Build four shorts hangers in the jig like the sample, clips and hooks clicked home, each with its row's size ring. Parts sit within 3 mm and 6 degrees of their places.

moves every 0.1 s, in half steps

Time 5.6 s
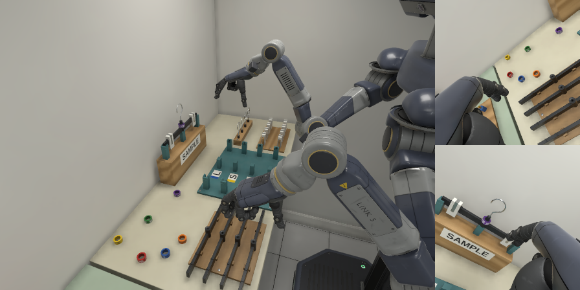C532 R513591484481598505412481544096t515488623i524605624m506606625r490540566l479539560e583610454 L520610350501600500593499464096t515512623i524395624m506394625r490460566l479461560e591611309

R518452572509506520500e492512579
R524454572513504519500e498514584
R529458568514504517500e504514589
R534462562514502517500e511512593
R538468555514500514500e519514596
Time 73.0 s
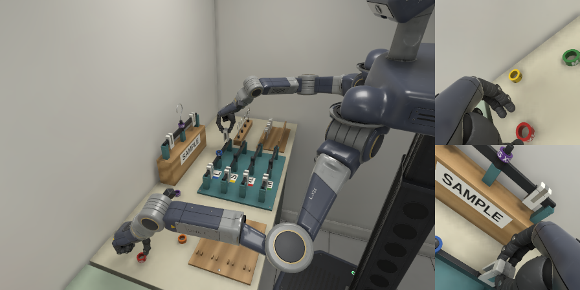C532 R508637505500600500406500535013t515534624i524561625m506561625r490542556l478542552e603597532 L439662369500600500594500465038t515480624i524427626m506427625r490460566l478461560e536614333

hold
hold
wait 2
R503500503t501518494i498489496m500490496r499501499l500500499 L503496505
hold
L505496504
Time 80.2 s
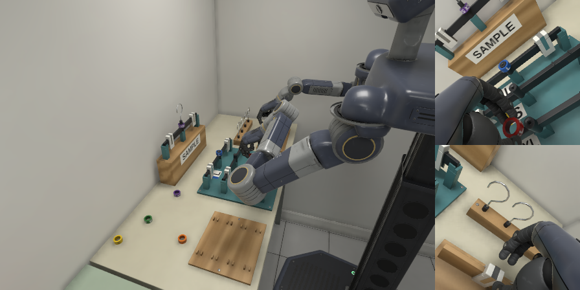C532 R561650542500600500406500535029t515524624i524569625m506569625r491540566l479539559e664606533 L532644463499600500594501465021t514474624i524438625m506438625r490457556l478458551e521621390

hold
L500500497
R498498496 L499500494
L498500493
hold
R501498496 Lt502490498
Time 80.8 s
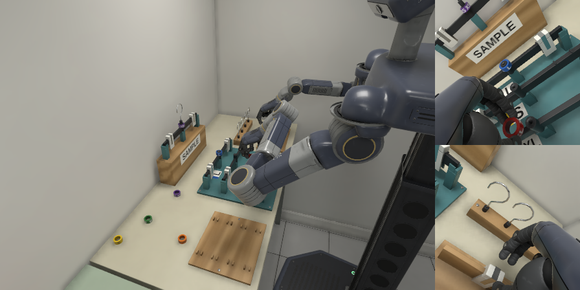C532 R560650542500600500406500535029t515524624i524569625m506569625r491540566l479539559e664606533 L532644462499600500594501465021t514474624i524438625m506438625r490457556l478458551e521621389

L501500498
hold
R501512498 L505502509501500498500t502487497i499507498m500505498
R501526498t500502500i500498500m500499500 L509506523504500495500i499508498
R501530498t500505500i500496500m500496500 L509510523505500497500
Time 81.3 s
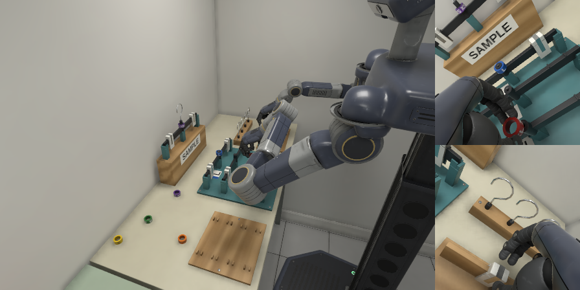C532 R561654542500600500406500535028t515525624i524568625m506569625r491540566l479539559e664608532 L533645466501600502594499465020t515474624i524438625m506438625r490457556l478458551e522621391

R501526498 L506514515504500498500
R501518496t500504500i500496500m500496500 L503518505
Rt500504500i500496500m500496500 L503522500t502488497i499507498
Rt500504500i500496500 L501518496t501495499i499503499m500502499
Rt500504500i500496500m500496500 L500510497t500501500i500499500m500499500
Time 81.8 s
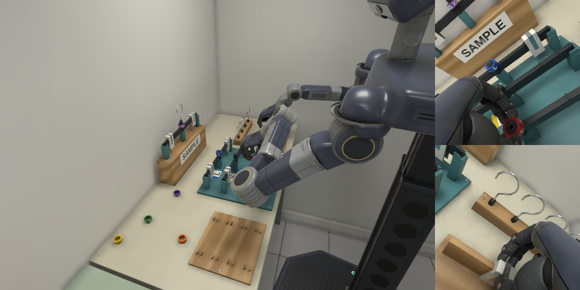C532 R561657542500600500406500535016t515531624i524562625m506563625r491540566l479539559e664610531 L534650467502600503594499465021t515474624i524438626m506438625r490457556l478458551e524624390

Rt500499500i500495500m500496500 L500504497t500502500i500498500m500498500
R501496498t500502499i499499500m500500501 Lt500503500i500497500m500497500
R501476498t501510497i499496498m500498498r499500499l500500499 Lt500504500i500496500m500496500
R501450498t501518494i498493497m500495497r499500497l501500497e496472515 L501498498t500507500i500490500m500491500r500502504l501502502
R500424497t502520493i498491497m499492496e492458522 L503480497t500503500m500492500l500501503
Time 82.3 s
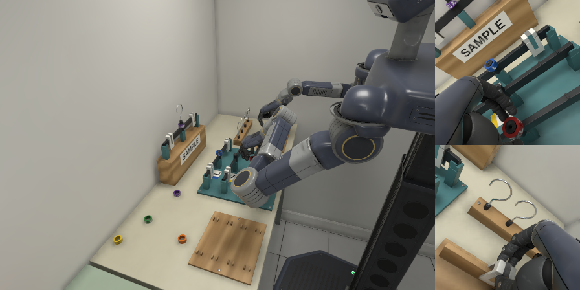C532 R561650542500600500406500535013t515533624i524561625m507562625r490540564l479539557e664608532 L534650467502600503594499465035t514480625i524430626m506431625r490458557l478459552e524624390

R496408492r500500497l501501497e487452525 L501460496r500502507l501502506
R482416472i499490497r500500497l501501497e470456527 L491458492l500500504
R461438450t502517495e446468528 L477466484i499500500m500499500
R445466431r500500497l500500498e429480526 L458482473r500500502l500500502
R439486420r500501497l500500498e417488522 L441498461r500500502e489494439
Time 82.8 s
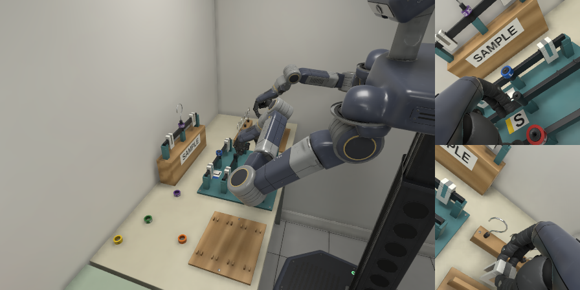C532 R551634531500600500406500535013t515534624i524561625m506562625r490540560l479540554e654598539 L527642463502600503594499465039t514480624i523427626m506427625r490459564l478460557e521621388

R436496418e409494516 L426506451e494496420
R437498416e404496509 L417508447r500500502l500500501e502498416
R438500418t502517494r500501498l500501499e401496501 L414508444499500502500e508500418
R439500420e399494494 L412508443r500501501e511498424
R442500426 L412508443l501501501e515496429
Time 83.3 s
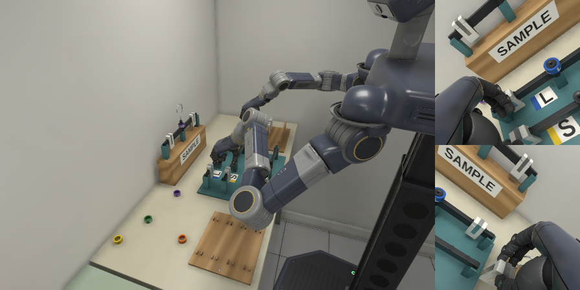C532 R534634509500600500406500535013t515534624i524561625m506562625r490541557l478541552e628596541 L504644449502600502593499464039t514480624i523427626m506427625r490460566l478460559e521620366

R448500431 L414508444e516494437
R463508448r500501499l500501499 L414506444e513494446
R476520467 L414506444499500502500e511492455
R488518483 L413506446e511490462
L414506447500500503500e508488468
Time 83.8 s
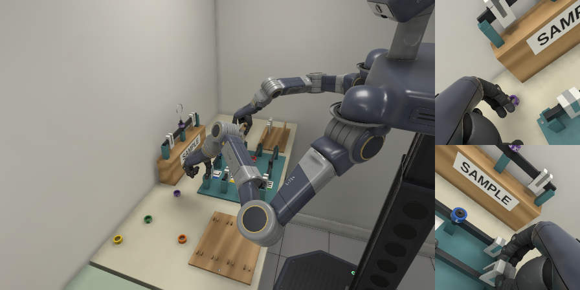C532 R525637498500600500406500535013t515534624i524561625m506562625r490542556l478542551e613597537 L479647434502600501593499464039t514480624i523427626m506427625r490460566l479461559e525618352

L415508445e505488475
L413508446e500486482
L413508446
L414508444499500502500
L415506445
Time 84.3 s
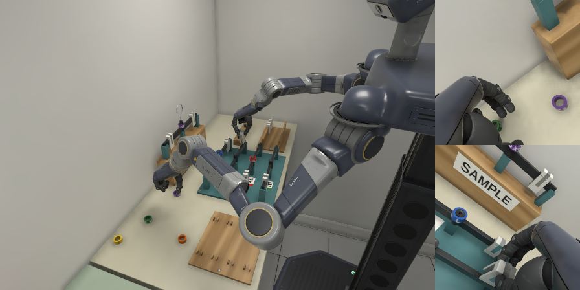C532 R525637498500600500406500535013t515534624i524561625m506562625r490542556l478542551e613597537 L454649418501600500593499464039t514480624i523427626m506427625r490460566l479461559e525614346

L414508447e485478503
R503500500 L417518449500498503500
L425534453
L450548466499500502500
L479554485
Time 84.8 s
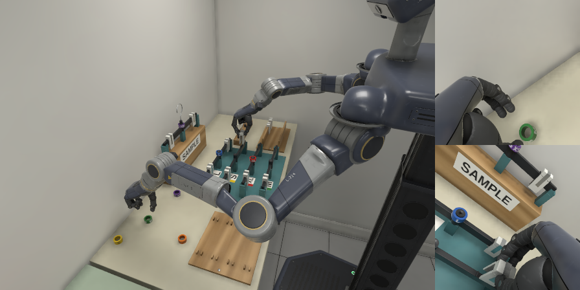C532 R525637498500600500406500535013t515534624i524561625m506562625r490542556l478542551e613597537 L435658407501600500593499464039t514480624i523427626m506427625r490460566l479461559e522611349

L495538496
L503514500
R503498500
hold
hold
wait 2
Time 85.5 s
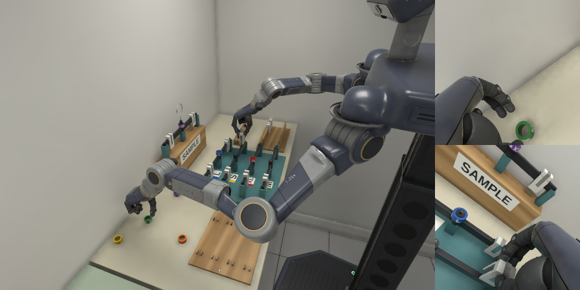C532 R525637498500600500406500535013t515534624i524561625m506562625r490542556l478542551e613597537 L435662407501600500593500464039t514480624i523427626m506427625r490460566l479461559e523614350

L503498503
R505500504 L505496504
hold
hold
hold
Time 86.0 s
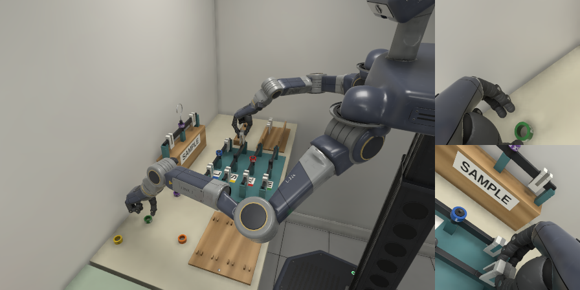C532 R526637499500600500406500535013t515534624i524561625m506562625r490542556l478542551e614597537 L435662407500600500593500464039t514480624i523427626m506427625r490460566l479461559e523614350

R503512497500504503500
R504528495500506503500
R505546497
R504556498
R503550500499500502500
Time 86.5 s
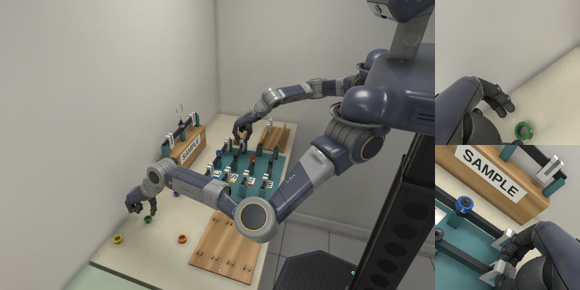C532 R526646498499600500407499537013t515534624i524561625m506562625r490542556l478542551e615603535 L435662407501600500593500464039t514480624i523427626m506427625r490460566l479461559e523614350

R503540500e508516496
R504534501i498489496r499501500
R504530501
R504530501 L502500501
R503522500i498491497
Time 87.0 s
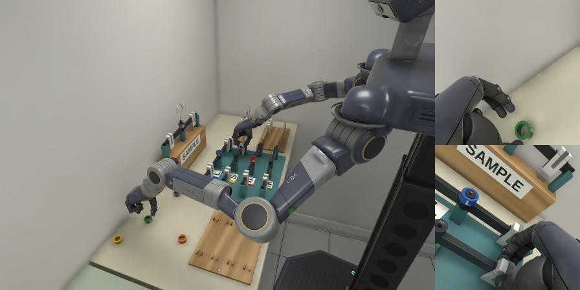C532 R526653498497600499407497537012t515533624i524560625m506561624r489543556l478542551e617606535 L435662407500600500593500464039t514480624i523427626m506427625r490460566l479461559e523613351

R503500500
R504486501
R504486501
R504488498
hold
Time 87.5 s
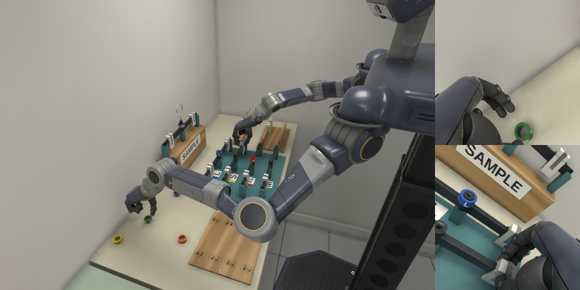C532 R526651498498600499407498537013t515533624i523561625m506561624r489543556l478542551e616605535 L435662407500600500593500464039t514480624i523427626m506427625r490460566l479461559e523614350

hold
R503498500
R503500500t502514496i499493498m500494498 L503502500
R503506500t501505499i500498500m500498500 L503516500
R503510500t500499500i500501500m500501500 L504532498t501495500i500505500m500504500e503508505
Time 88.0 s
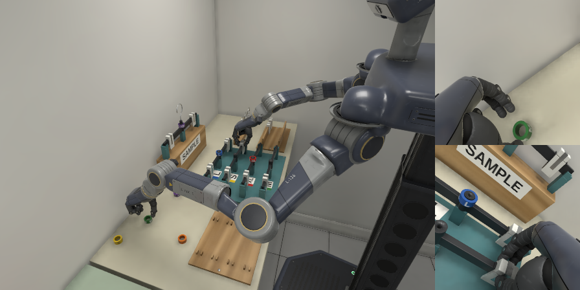C532 R526652498498600499407498537014t515533624i523562626m506562625r489543556l478542551e616606535 L435664407501600500593500464038t514480624i523427626m506427625r490460566l479461559e523614351

R503508500t500498500i500502500m500502500 L504538498m500505500e503510505
Rt500497500i500503500m500503500 L504534498t500495500i500506500m500505500e504510508
Rt500496500i500504500m500504500 L503520500t500495500i500506500m500505500
R503496500t500494500i500505500m500506500r500498503l501498504 Lt500496500i500506500m500505500
R503476500501498498500i500504500m500504500r501497504l500499503 Lt500496500i500506500m500505500
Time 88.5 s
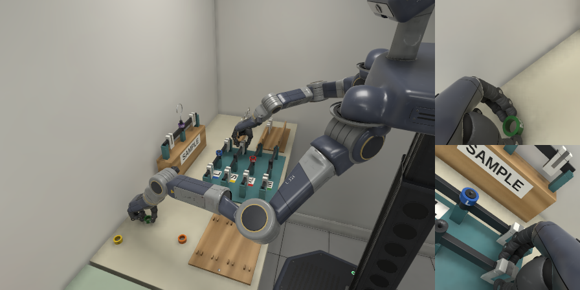C532 R526652498498600499407499537025t514527624i523567625m506568625r490542558l478541552e616606535 L435670407500600500593500464024t515474625i524435626m506435625r490460566l479461559e524616352

R503454503i500503500r500498506l501498506e488470508 Lt500501500i500501500m500505500
R506452508501498498500 Lm500505500
R514460517500498497500r500500502l500500502 L503494500t500494499i500504499m500501499
R526476535r500500502l500500502 L503472500t501487497i499507498m500502498r500499498l500500498
R536492551r500500502 L503444500t501485497i499507498m500502498r500500497
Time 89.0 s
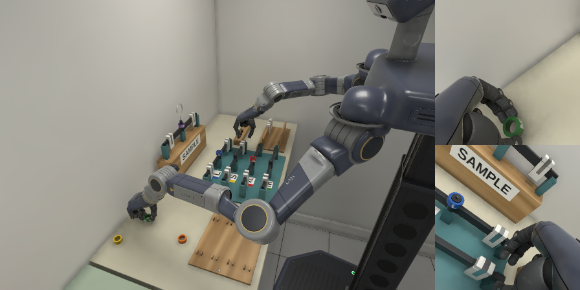C532 R529642502500600500407500536029t514525624i523569625m506569625r490540562l478540557e619600538 L435668407501600500593499464022t515474625i524437626m506437625r490460566l479461559e524616351

R549500567r500500502e575498516 L502416501t501488497m500504498l501500497
R557504579r500500502l501500502e589494514 L506402502t501488497i499507498r500500497
R562504582r500500502e595496508 L518406507499500502500i499508498r500500497l501499497
R562504582e588498500 L535422514
R560502584e585496495 L558452524t502487497i499509498m499505499r499500497l500500498
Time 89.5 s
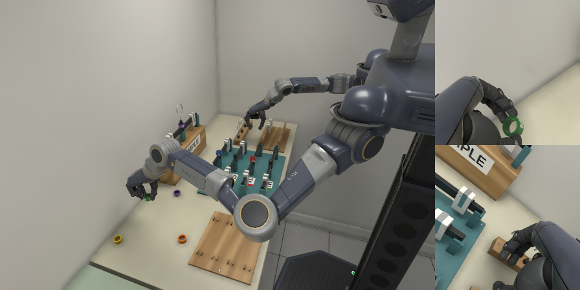C532 R545643525500600500406500535029t514525624i523569625m506569625r490540566l479539560e643600540 L441644409499600500594501465021t515472624i524437626m507437625r491460561l479460555e522608347

R559502585e579494490 L578480534t502485496i498509497m499506498l500500498e514508483
R560502584e571494486 L592496540i498510497r500500497l500500498e517516486
R559504583e565496484 L596498541l500499498e517520488
R559506583e558496483 L597500539r500499498e515522497
R557510579e548500483 L597500539e512520502
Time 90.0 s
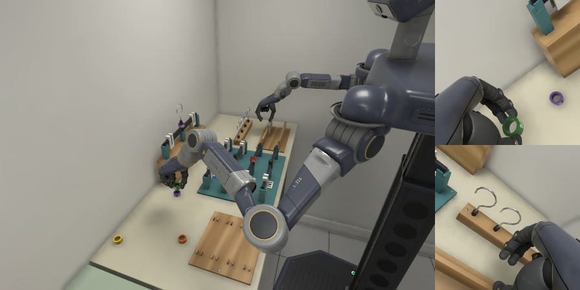C532 R561645549500600500407500536029t514525624i523569625m506569625r490540566l479539560e662598536 L466643420499600500594501465021t515472624i524437626m506437625r490460557l479459552e527613343

R542522559e531508484 L598502542e506518508
R527532536 L596502541r500499499l500499499e504518514
R513524516 L596500541e500518518
R505508504 L596500541e495516525
L595500540r499499499e492514532
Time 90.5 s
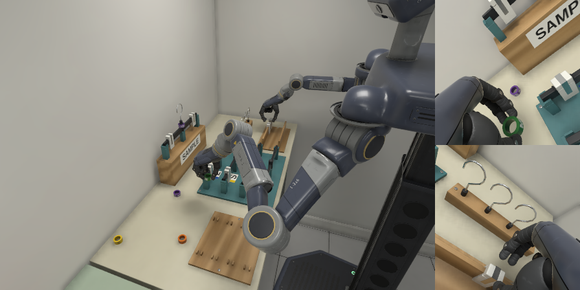C532 R566650556500600500407500535029t514525624i523569625m506569625r490540566l479539560e667600533 L492643431499600500594501465021t515472624i524437626m506437625r490459556l478458551e528618347

L595500540e488514539
L596500541e486514548
L597500539e484514557
L597500539e483512567
L595502540e486512577
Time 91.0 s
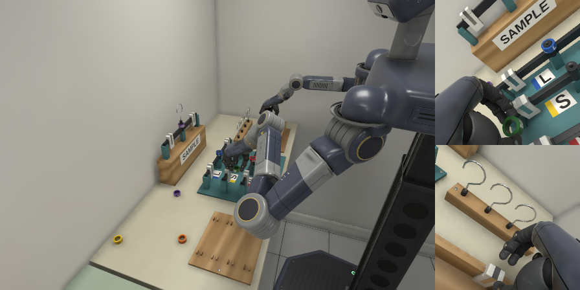C532 R566650556500600500407500536029t514525624i523569625m506569625r490540566l479539560e667600533 L518643442499600500594501465021t515472624i524437626m506437625r490458556l478458551e524622361

L595502540e489514585
L596500538e496514593
R501498498 L597500539500500497500e482484602
L595500540e452422611
L580500532e452398605
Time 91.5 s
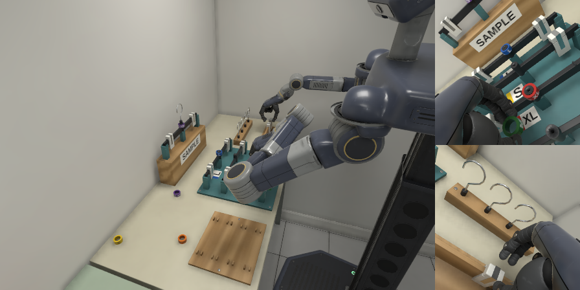C532 R566650556500600500407500536029t514525624i523569625m506569625r490540566l479539560e667600533 L544644454499600500594501465021t515472624i524437626m506437625r490458556l478458551e518616387

L559500523e475418586
L535500511e492458548
hold
hold
hold
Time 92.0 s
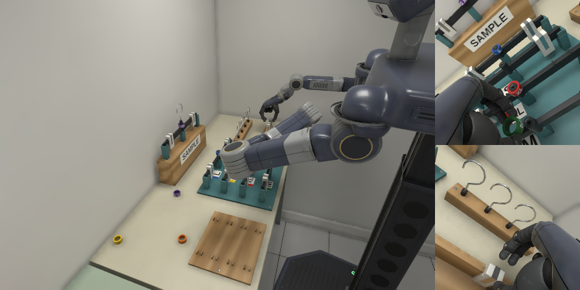C532 R566650556500600500407500536029t514525624i523569625m506569625r490540566l479539560e667600533 L550644456500600500594500465020t515472624i524437626m506437625r490458556l478458551e515606399

hold
hold
hold
hold
R499498494 L499500494
hold
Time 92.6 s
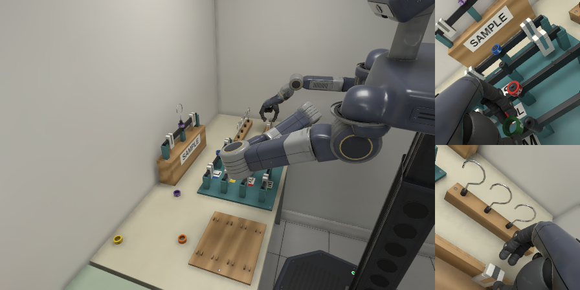C532 R566650556500600500407500536029t514525624i523569625m506569625r490540566l479539560e667600533 L550644456500600500594500465020t515472624i524437626m506437625r490458556l478458551e515606399

hold
R500498497
hold
R500500497 L500500500t501482495i498511496r500499500
R501512498 L505502512504500498500t501480494i498513496m500507498e497486510
R501526498500498500500t501504500i500496500m501497500 L511506522507500498500t501479494e496476517
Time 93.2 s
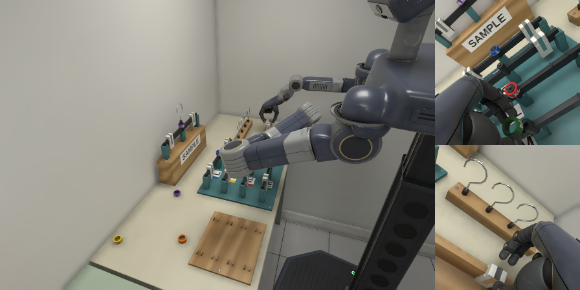C532 R566652556500600500406500535029t514525624i523569625m506569625r490540566l479539560e667601533 L550644458501600502594500465020t514472624i524437626m506437625r490457556l478458551e515605400

R501530498i500495500m501496500 L510512519506500499500m500508497e496480515
R501526498t501504500i500495500 L505516512504500498500t503479494e496484507
R501514496t500504500i500495500m500496500 L502518504e496488502
Ri500495500m500496500 L501520498t502484496i498510497m500506498e496490499
Rt500503501i500495500m500496501 L501516496t500495499i499503499m500502499
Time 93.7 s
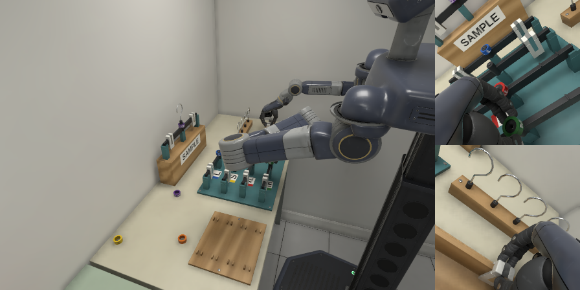C532 R566657556500600500406500535017t515530624i524562626m507563625r490540566l479539560e667604532 L551649461502600504594500465020t514472625i524437626m506437625r490457556l478458551e514600402

Rt500503500i500494499m500496500 L500508497t500501500i500499500m500499500
R501500498t500499500i500499499m500495500 Lt500502500i500498500m500498500
R501496498t500505498i500496499m500498499 Lt500503500i500497500m500496500
R501472498t501514496i499493498m499496498r500500498l500500498 Lt500503500i500496500m500495500
R501444496t502521493i498489497m499493496r500500497 L501496496t500507500i500491500m500491500r500501502l500500503
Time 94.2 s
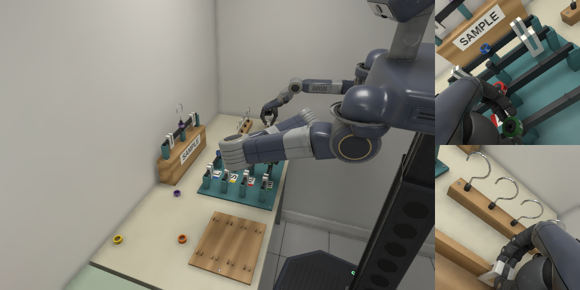C532 R566653556500600500406500535014t515532624i524560626m506561625r490540565l479539559e667603533 L551650461502600504594500465029t514476625i524433626m506432625r490457556l478458551e514601402

R499418494t502521493i498489496m499492496l501500497 L501476496t501504500m500493500r500502506l500501503e495476506
R497408487m500491496r500500497 L498458496r500501504l501502506e488448511
R488420461i498488496r500500497l501500498 L488458490502498501500i500499500r500501503l501502505e486438501
R477442434i498489496l500500498 L474470481500494500500r500500502l500500503e483438483
R471468413r500500497l500500498e473478517 L452486470499490502500l500500502e476438457
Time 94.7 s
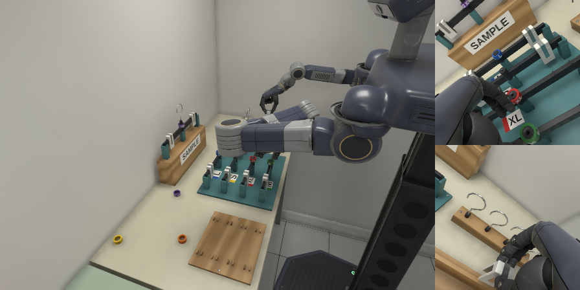C532 R562634546500600500406500535013t515532624i524559626m507560625r490540561l479540555e665593537 L547642458501600504595500468039t515480625i524427626m506426625r490459562l478460557e511588402

R468490404e463488516 L430498460499488502500r500500502l500500502e478450430
R465498401r500501497l500501498e452498517 L416506451499486502500r500500502e483470408
R465498401e442502517 L411506447499484502500r500500502e488484399
R467500399e432502516 L408506447500482503500r500500502e496486398
R468500401t503520493r500501498l500501498e419500513 L407506446500482503500e504484402
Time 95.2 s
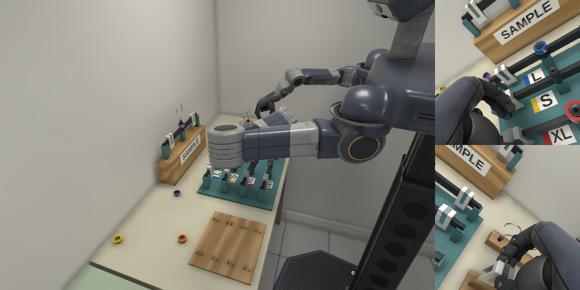C532 R553633519500600500406500535013t515532624i524559626m507560625r490541558l479541553e652592541 L523643445499600503598502482039t515480625i524427626m506426625r490459565l478461559e507580378

R468500401e413502511 L407506446499482502500e513498407
R467498402e401500503 L408504447499482502500r500501501
R469498409r500501499 L408506447500482503500
R474502421 L407506446499482504500
R483514442 L408506447497484503500
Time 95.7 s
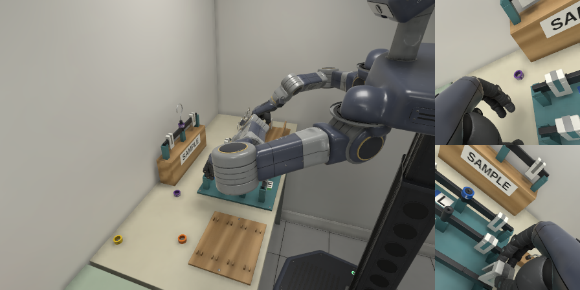C532 R545634497500600500406500535013t515532624i524559626m507560625r490542556l478541551e627592541 L500645432497600502600503497039t515480625i524427626m506426625r490460566l478461559e511579355

R489522463 L410504449499484502500e517488454
R496516483 L409504450500482503500e512488466
R501504496 L409504450500482503500e513498475
L410504449500482503500e511500481
L408506447499482504500
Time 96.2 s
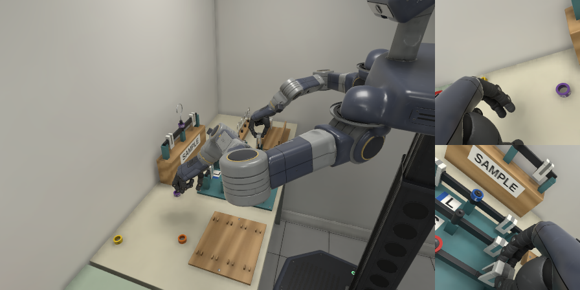C532 R543637492500600500406500535013t515532624i524559626m507560625r490542556l478541551e622594540 L471647416496600500599504515039t515480625i524427626m506426625r490460566l478461559e515577345

R501500498 L408506447497482503500
L409506450499484502500e500506500
L410506449500484503500e496504507
L410504449499482504500e493510515
R503498500502500501500 L410504449497482503500e489514522
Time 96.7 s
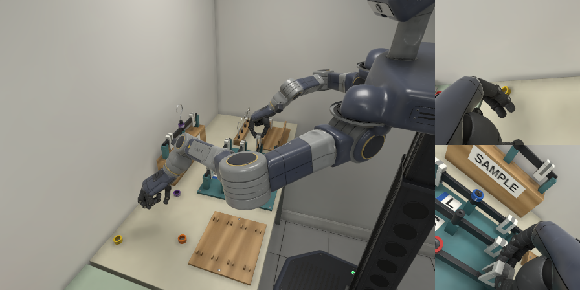C532 R543637492500600500406500535013t515532624i524559626m507560625r490542556l478541551e622594540 L445649402494600498595506531039t515480625i524427626m506426625r490460566l478461559e515579345

L409506450497482503500e488514527
R503500500e497496500 L409506450499482504500e485516534
L410506451499484504500e481520544
L415518453500484503500e480524556
L425534459500486503500
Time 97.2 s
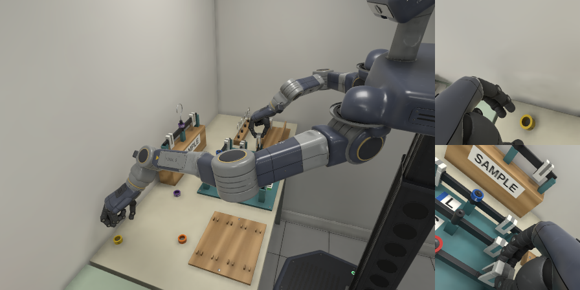C532 R543637492500600500406500535013t515532624i524559626m507560625r490542556l478541551e622594540 L420653388493600497588507546039t515480625i524427626m506426625r490460566l478461559e511584355

L452548473497490503500
L481554489
L497536497
hold
hold
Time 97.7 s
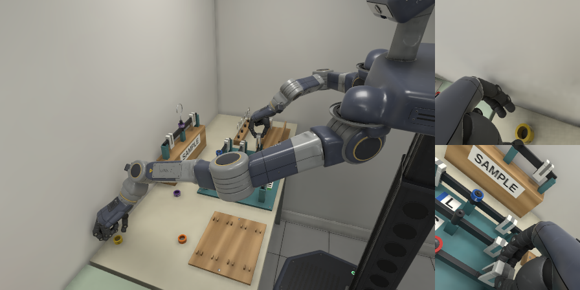C532 R543637492500600500406500535013t515532624i524559626m507560625r490542556l478541551e622594540 L415662385492600495587509548039t515480625i524427626m506426625r490460566l478461559e510591363

hold
Rt504520493r499501500
hold
hold
hold
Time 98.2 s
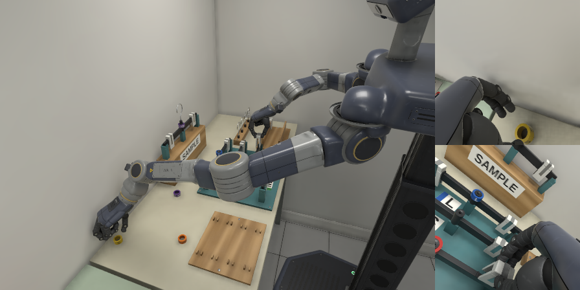C532 R543637492500600500406500535013t516532624i524560626m507560625r490543556l478541551e622594540 L415662386492600495587509549039t515480625i524427626m506426625r490460566l478461559e510591363

R503498503 L503496503
R503500503 L505496504
hold
hold
hold
R504514501497502500500
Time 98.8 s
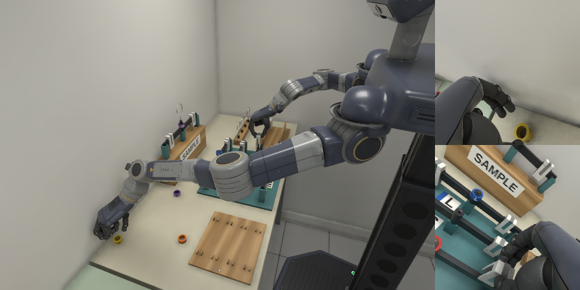C532 R543637492500600500406500535013t516532624i524560626m507560625r490543556l478541551e622594540 L415662386492600495587509549039t515480625i524427626m506426625r490460566l478461559e510591364

R503532503497504500500
R503546503
R504556501
R503550500e509522495
R503538500e505514497
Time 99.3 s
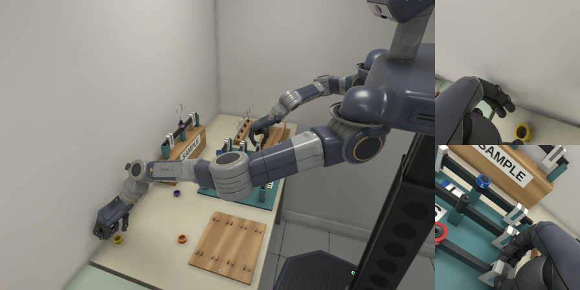C532 R543649492500600499407500536013t516532624i524560626m507560625r490543556l478541551e625601539 L415662386492600495587509549039t515480625i524427626m506426625r490460566l478461559e510591364

R503532500e504514495
R503530500e504516495
R503530500t502520493m499492497e503514497
R504520501e501508498
R504500501e499498502
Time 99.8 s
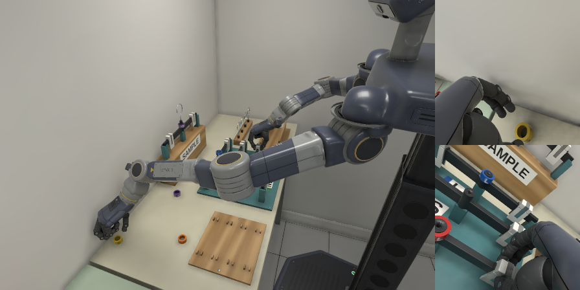C532 R543653492499600499407499536012t515532624i524559625m507559624r490543556l478541551e626603538 L415662386492600495587509548039t515480625i524427626m506426625r490460566l478461559e510591364

R504486501e496492502
R504486501e497490503
hold
hold
R503496500
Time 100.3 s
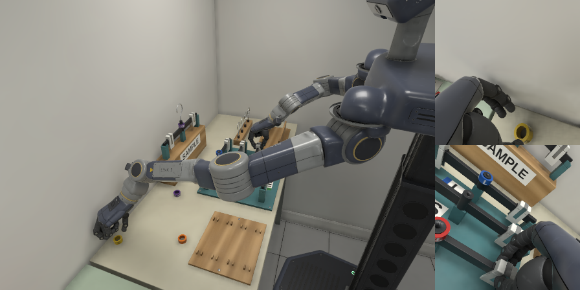C532 R543651492500600499407500536013t516532624i524559625m507560625r490543556l478541551e625601539 L415662386492600495587509549039t515480625i524427626m506426625r490460566l478461559e510591363

Rt501515495i498492497m499494497 L503500500
R503502500t500505499i499497499m500498499 L504516498
R504506501t500499500i500501500m500501500 L505532497t500495500i500507500m500504500
R504506501t500498500i500502500m500502500 L504538495t500494500m500505500
Rt500497500i500503500m500503500 L504534495t500494500i500508499m500505500
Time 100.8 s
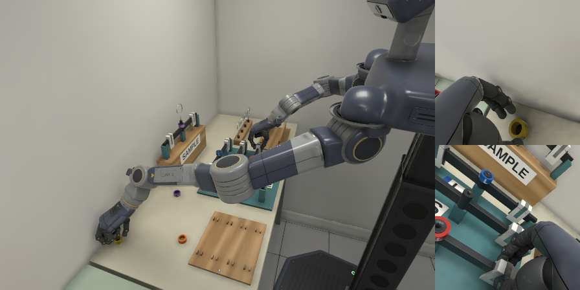C532 R543652492500600499407500536016t515530624i524561626m507562625r490543556l478541551e625602538 L415668385492600495587509549031t515476625i524432626m506429625r490460566l478461559e510594365

Rt500496500i500504500m500504500 L504518498t500494500i500508499m501505500
R503496500t500494500i500508500m500507500r500498503l500499501 L504504501502498501500t500495500i500507500m501505500
R501476498t500496500i500506500r500499503l501498505 Lt500500499i500501500m500505500
R500456500500498500500r500498507l500499504 Lm500505500
R504454508503498500500m500501501r500500504l500499503 Lt501501500m500505500
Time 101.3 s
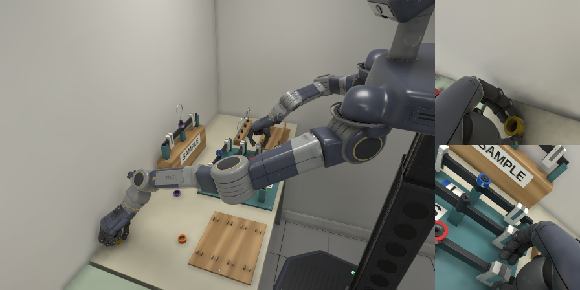C532 R543647492500600499407500536029t515524624i524569626m506569625r490542560l478540555e625600539 L415670385492600496587509549023t514474624i524435626m506436626r490460566l478461559e510596366

R509462520503498500500r500500504l500500502 L504498498t501500500i499503499m500500499
R515478541r500500502e538476511 L504474498t501494499i499505499m500501499r500500499
R521494559r500500502l501500502 L503444500t501488497i499508498m499504498r500500497l501500497e494466485
R531500578r500500502 L503412500t501484496i499508498m500506498e495448478
R537502590l501500502 L506398502500502500500t501490498i499506499m500503499r500500497e496446476
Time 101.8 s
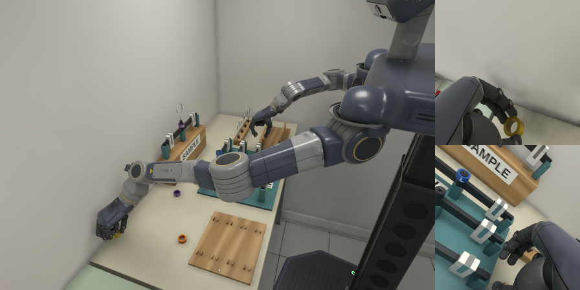C532 R548643505500600500406500535030t515524624i524569626m506569626r490541564l478539558e638595542 L415659385492600496587509549021t515473624i524437626m506438625r490460564l479460557e510589362

R537502596r500499501 L520404514500504500500t501490498m500503499r500500497l501500498e503448471
R537502596r500499501 L535424527500508500500t501488497i499507498m500504498l501500498
R536504595l500500501 L554456545501514498500t501487497i499508497m500505498r500500497l500500498
R536504595 L571484559501518498500t501486496r500500497l500500498
R534502596 L582496568498520499500l500500498e508484478
